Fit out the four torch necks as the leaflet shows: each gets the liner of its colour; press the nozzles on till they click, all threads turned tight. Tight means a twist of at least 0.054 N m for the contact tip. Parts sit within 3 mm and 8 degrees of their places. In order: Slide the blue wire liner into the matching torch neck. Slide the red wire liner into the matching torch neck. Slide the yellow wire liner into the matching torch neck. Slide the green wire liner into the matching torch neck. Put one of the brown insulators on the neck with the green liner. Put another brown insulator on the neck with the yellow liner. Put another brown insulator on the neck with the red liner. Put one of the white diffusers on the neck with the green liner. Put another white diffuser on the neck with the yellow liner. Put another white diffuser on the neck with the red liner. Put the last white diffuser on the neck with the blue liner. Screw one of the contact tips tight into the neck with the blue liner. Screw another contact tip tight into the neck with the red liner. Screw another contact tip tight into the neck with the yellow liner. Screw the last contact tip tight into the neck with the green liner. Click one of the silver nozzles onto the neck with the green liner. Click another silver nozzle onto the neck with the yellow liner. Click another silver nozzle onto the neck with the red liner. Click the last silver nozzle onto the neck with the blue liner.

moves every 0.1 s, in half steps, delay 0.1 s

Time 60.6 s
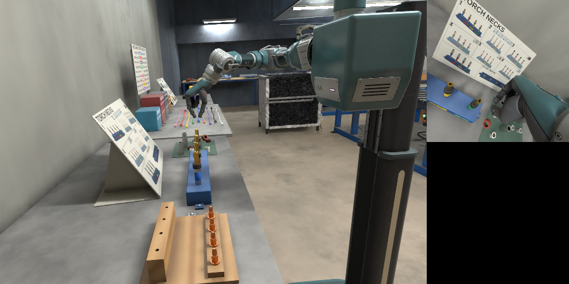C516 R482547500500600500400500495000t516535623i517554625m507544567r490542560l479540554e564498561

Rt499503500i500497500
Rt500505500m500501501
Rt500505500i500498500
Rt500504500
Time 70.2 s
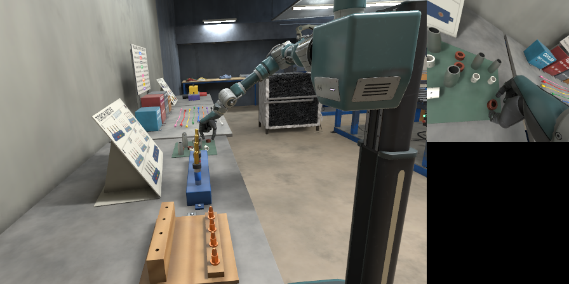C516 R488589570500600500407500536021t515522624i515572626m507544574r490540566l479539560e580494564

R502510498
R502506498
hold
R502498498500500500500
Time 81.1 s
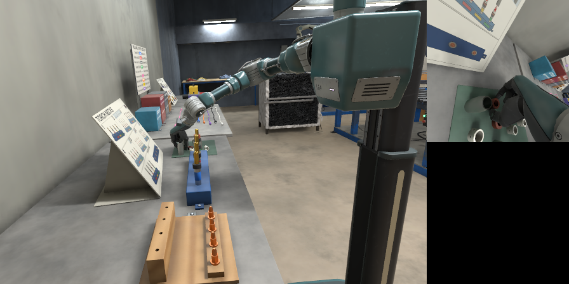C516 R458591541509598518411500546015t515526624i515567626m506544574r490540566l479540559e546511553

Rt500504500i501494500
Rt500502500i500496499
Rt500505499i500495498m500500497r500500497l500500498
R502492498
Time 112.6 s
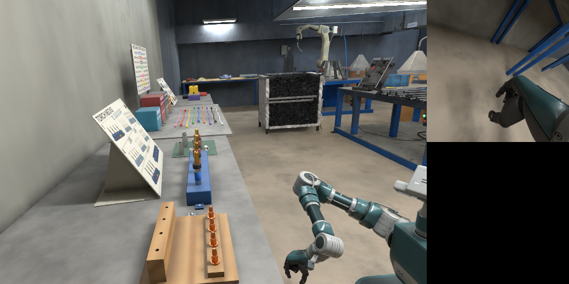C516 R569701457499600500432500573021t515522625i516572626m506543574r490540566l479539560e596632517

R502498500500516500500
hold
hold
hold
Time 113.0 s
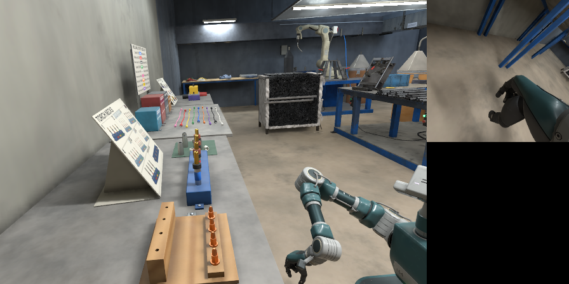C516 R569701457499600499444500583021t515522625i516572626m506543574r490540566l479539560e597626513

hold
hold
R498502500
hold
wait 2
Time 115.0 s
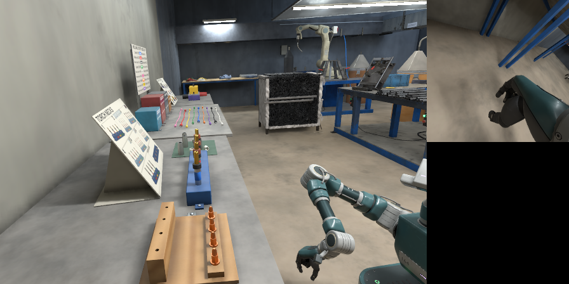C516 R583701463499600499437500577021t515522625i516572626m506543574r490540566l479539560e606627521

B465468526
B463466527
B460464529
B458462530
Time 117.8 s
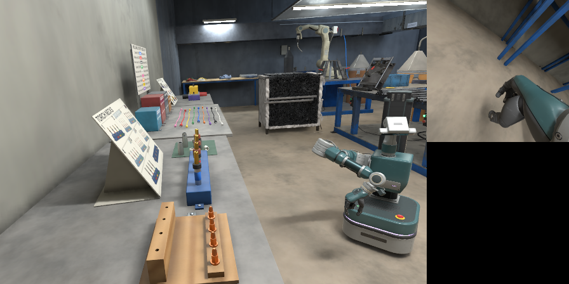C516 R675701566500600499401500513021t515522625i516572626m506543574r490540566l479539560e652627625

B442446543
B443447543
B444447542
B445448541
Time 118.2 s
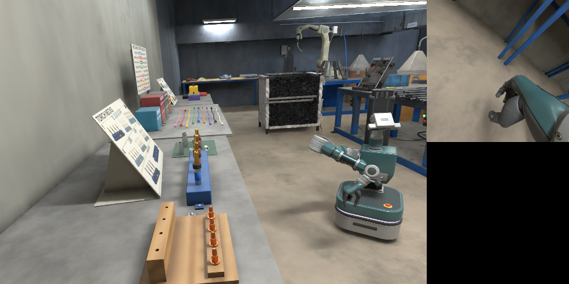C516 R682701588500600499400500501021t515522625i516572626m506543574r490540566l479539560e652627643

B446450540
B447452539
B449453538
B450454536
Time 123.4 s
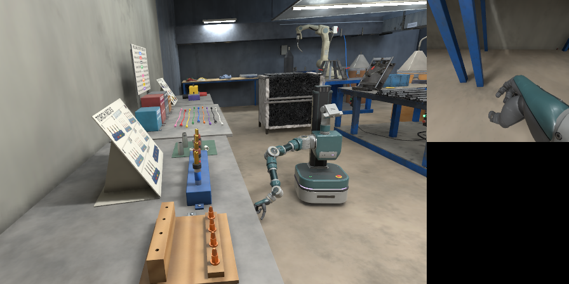C516 R556756646474581447406491532022t515521625i516572626m506543574r490540566l479539560e599673730

R394546564489524507500
R398546569491526507500
R402544580493526505500
R408540584496526503500
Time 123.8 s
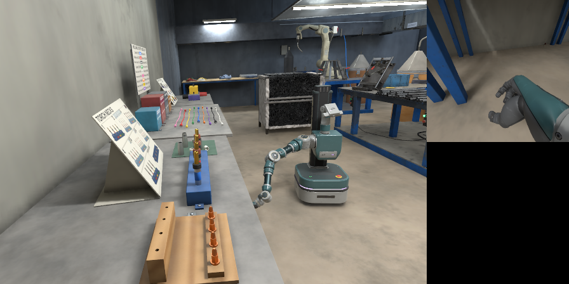C516 R533766658462576447413490548022t515521625i516572626m506543574r490540566l479539560e601681730

R413536593498526502500
R422536597500526500500
R431530606500526500500
R443526611500524500500
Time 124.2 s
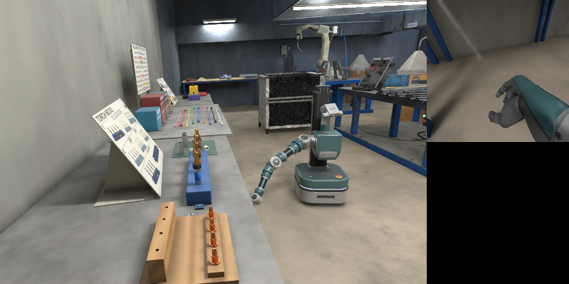C516 R515774677452574453423490562022t515521625i516572626m506543574r490540566l479539560e604693731

R450518616500524502500
R458512617500524500500
R463506622500526500500
R469502627500526500500
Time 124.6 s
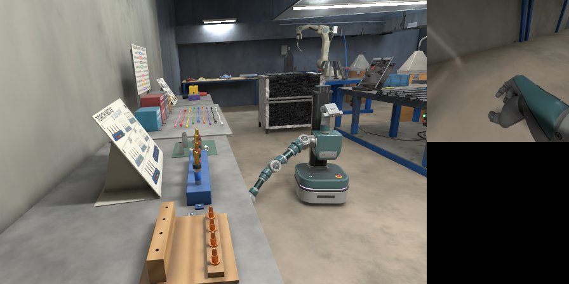C516 R504779699445574461434490574022t515521625i516572626m506543574r490540566l479539560e604700737

R474500632502526500500
R480498635502526500500
R488498636500524498500
R494500634500524498500
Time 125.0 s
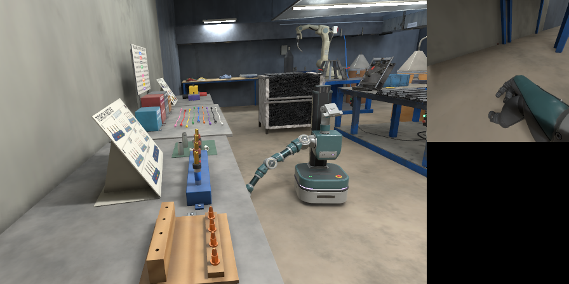C516 R497779726439574472448489585022t515521625i516572626m506543574r490540566l479539560e598697748

R498498635500524500500
R506502634500524500500
R512500637500522498500
R518500634500522498500
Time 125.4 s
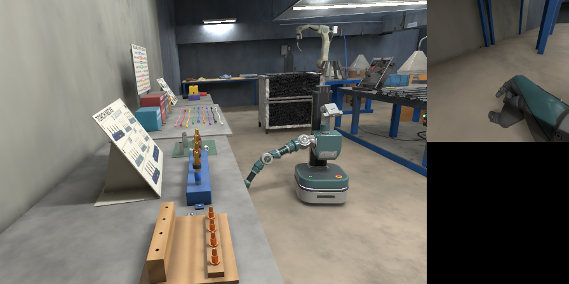C516 R496780753435574482462490592022t515521625i516572626m506543574r490540566l479539560e593691759

R525500632500522498500
R531502631500520500500
R537500632502520500500
R543500631502518498500
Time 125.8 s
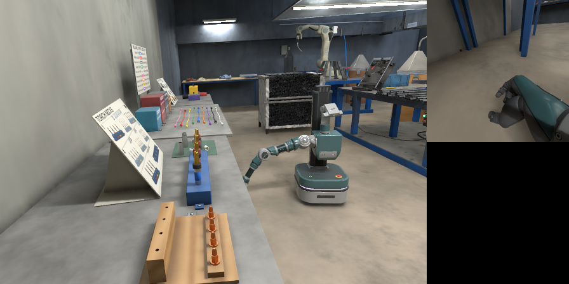C516 R501780780433574491476490597022t515521625i516572626m506543574r490540566l479539560e590685769

R549500628500518498500
R554502624500518498500
R560502621500516500500
R565502618500514500500
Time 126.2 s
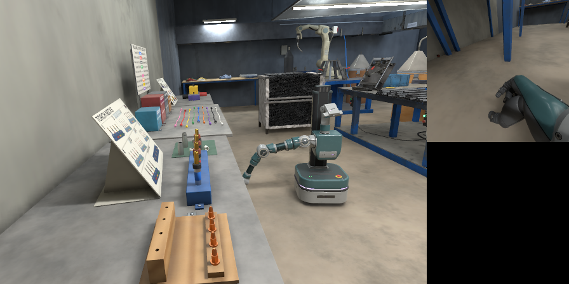C516 R510780806433574499488490599022t515521625i516572626m506543574r490540566l479539560e589680776

R563500603500512500500
R555502584500510498500
R540500560502506498500
R529500538502504498500
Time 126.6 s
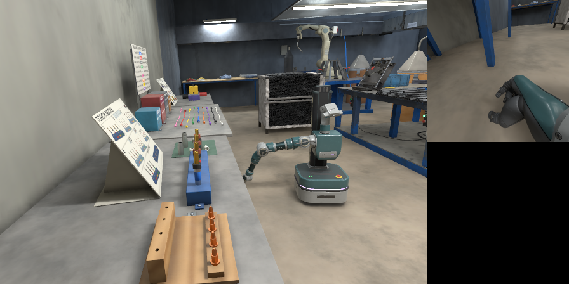C516 R522781827433574505496490599022t515521625i516572626m506543574r490540566l479539560e589678779

R517500521
R509498511500502500500
hold
hold
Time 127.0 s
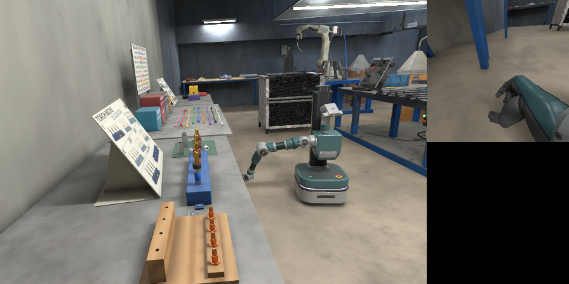C516 R526781833433574506498489599022t515521625i516572626m506543574r490540566l479539560e589678780

hold
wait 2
R500496500
hold
hold
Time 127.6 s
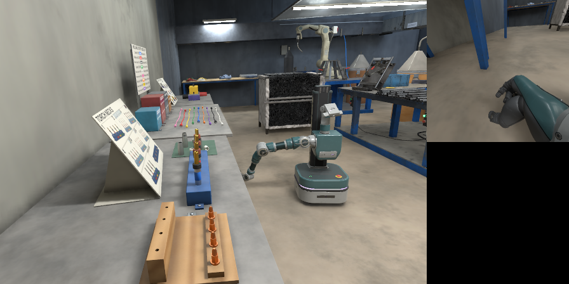C516 R526780833433574506498490599022t515521625i516572626m506543574r490540566l479539560e589678780

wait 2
B499497500
B499493501
B498486501
B498481502
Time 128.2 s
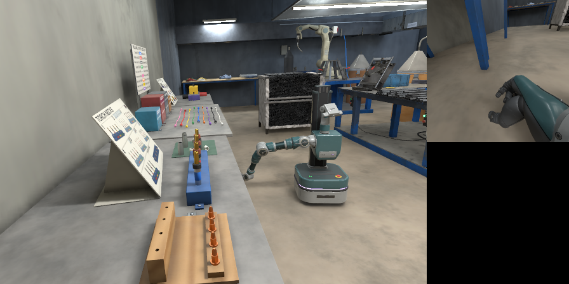C516 R525780833433574506498490599022t515521625i516572626m506543574r490540566l479539560e588678780

B497475502
B496471503
B495465503
B495461504
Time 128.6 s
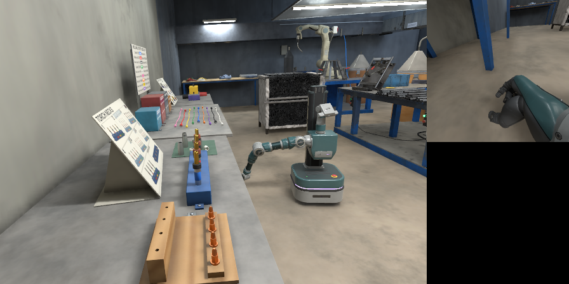C516 R515780834433574506497490599022t515521625i516572626m506543574r490540566l479539560e579678782

B495456504
B494453505
B493449505
B493446505
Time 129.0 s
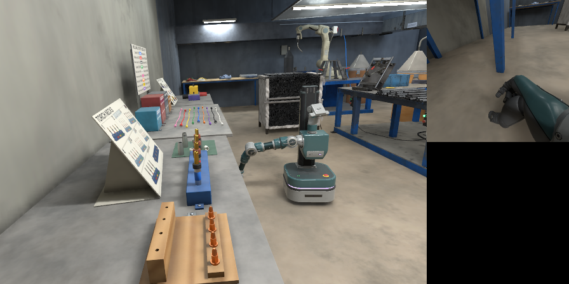C516 R498780835433574505496490599022t515521625i516572626m506543574r490540566l479539560e562678784

B493442505
B492440505
B492438506
B492437506
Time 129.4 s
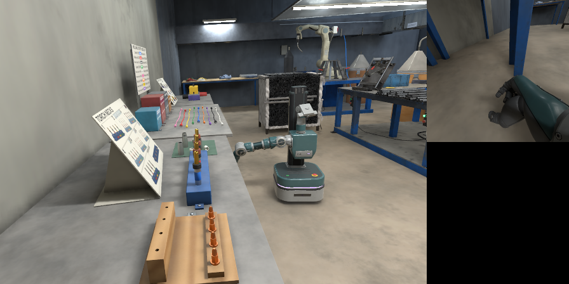C516 R475780837433574504495490599022t515521625i516572626m506543574r490540566l479539560e540678787

B492435506
B491435506
B491435506
R500498500 B492436506
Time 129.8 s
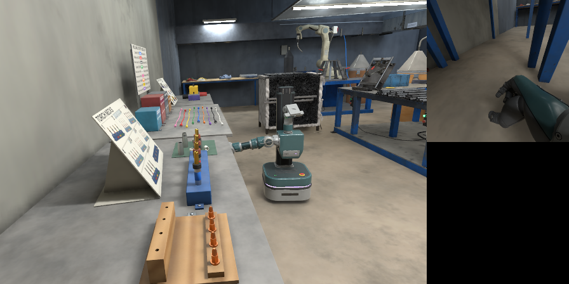C516 R449781839433574503493490599022t515521625i516572626m506543574r490540566l479539560e515678790

B492437506
B492438506
B492440506
B493443506
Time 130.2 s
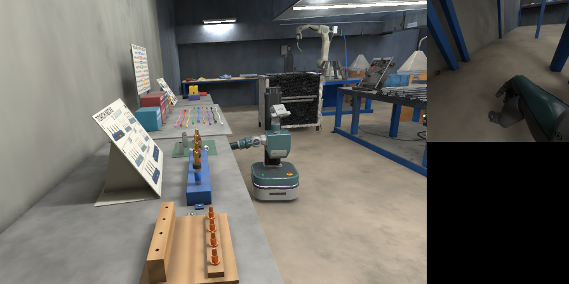C516 R423780841433574502491490599022t515521625i516572626m506543574r490540566l479539560e490678792

B494446505
B494449505
B494452504
B494456504
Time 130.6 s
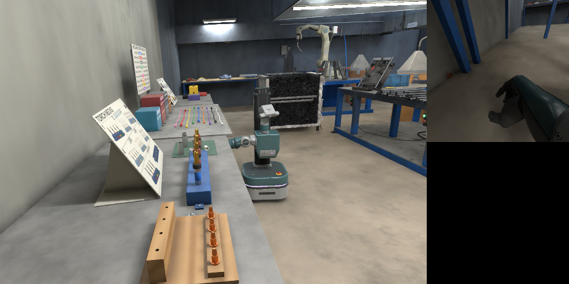C516 R401780841433574501490490599022t515521625i516572626m506543574r490540566l479539560e468677794

B495461504
B495466503
B496471503
B497476502
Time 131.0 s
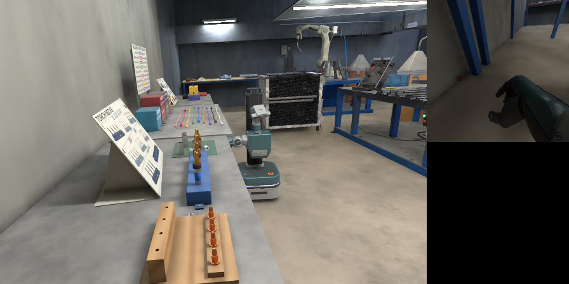C516 R384781841433574500489490599022t515521625i516572626m506543574r490540566l479539560e452677795

B498482502
B498487501
B499493501
hold
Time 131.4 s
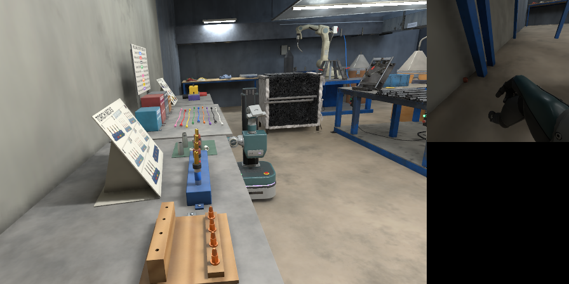C516 R376780842433574500488490599022t515521625i516572626m506543574r490540566l479539560e444677795

hold
hold
hold
hold
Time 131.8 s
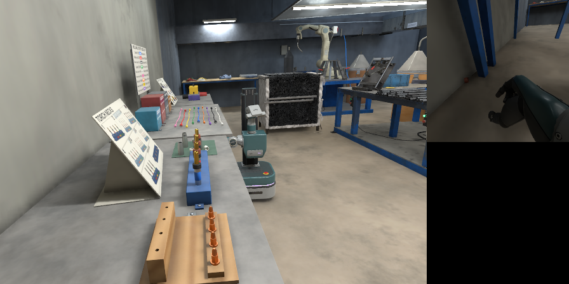C516 R375780841433574500488490599022t515521625i516572626m506543574r490540566l479539560e443677795

hold
B500497500
B498489500
B496476501
B494463501
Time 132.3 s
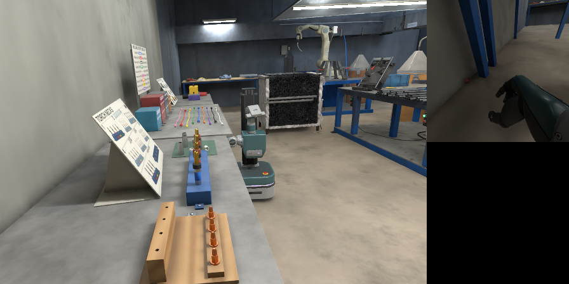C516 R373780842433574500488489599022t515521625i516572626m506543574r490540566l479539560e442678795

B493454501
B492450501
B492451502
B493456502
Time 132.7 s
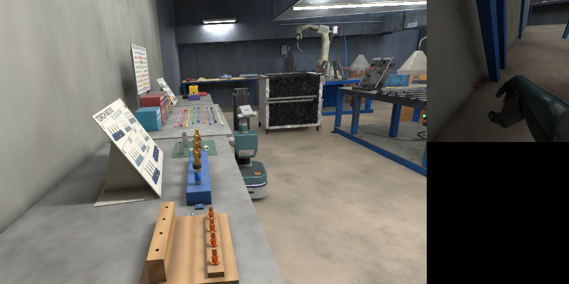C516 R355781844433574500488490599022t515521625i516572626m506543574r490540566l479539560e426678798

B495466501
B497478500
hold
hold
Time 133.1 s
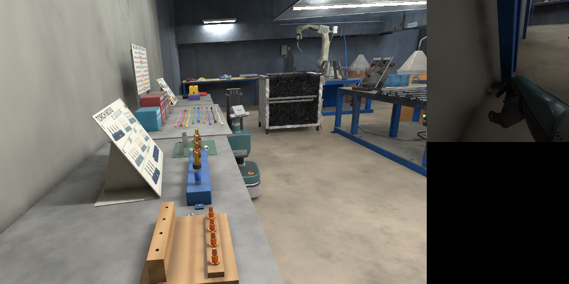C516 R342781845433574499488490599022t515521625i516572626m506543574r490540566l479539560e411677800

hold
hold
hold
hold
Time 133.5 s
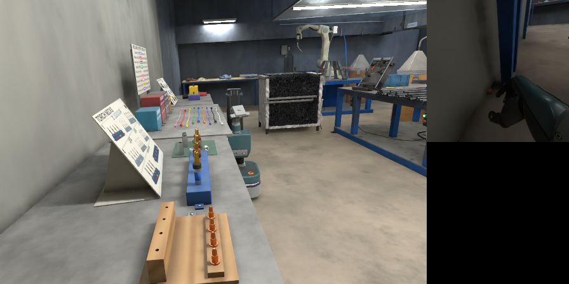C516 R342780845433574499488490599022t515521625i516572626m506543574r490540566l479539560e411677800

hold
R493498507504492497500
R484498516509482491500
R472498525512474485500
R468500528514470484500
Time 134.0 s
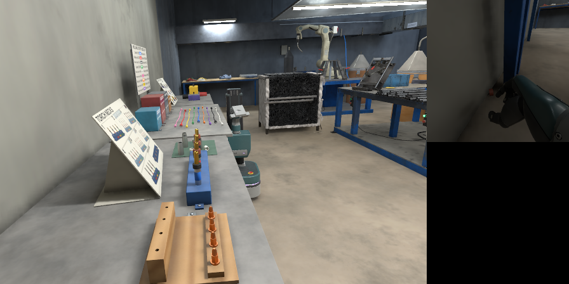C516 R340780847436577497479486597022t515521625i516572626m506543574r490540566l479539560e411678800

R466504530516466484500
R468508530516466484500
R472512529512478487500
R477512523505490493500
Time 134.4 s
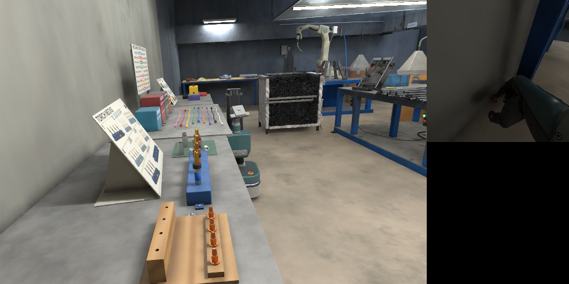C516 R334782853447584493457480588022t515521625i516572626m506543574r490540566l479539560e412685802

R486510514502496498500
R493504507
hold
hold
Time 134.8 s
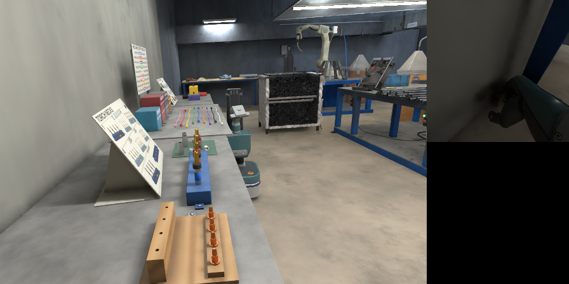C516 R331784855449585492454480586022t515521625i516572626m506543574r490540566l479539560e414691804

hold
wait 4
R502496500
hold
hold
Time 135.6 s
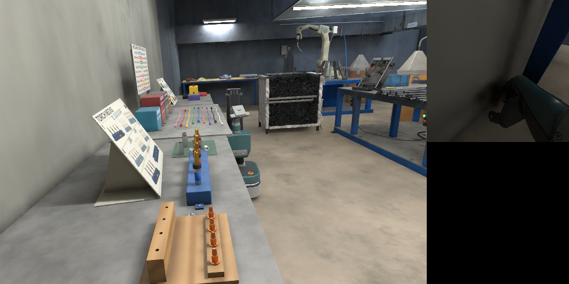C516 R331784855448585493454480586022t515521625i516572626m506543574r490540566l479539560e414691804

R502498500
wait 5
R496500499
R494502501e505512511
R496504499e504512513
